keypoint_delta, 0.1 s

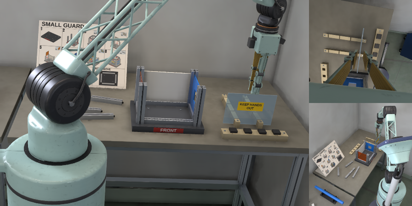R 479 709 1681, 0 100 -1, 9 -1 -100, 24. Base. Camera 888, 4 44 90, 100 -9 0

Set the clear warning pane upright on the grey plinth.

R499525502501500500501500500 B500500500
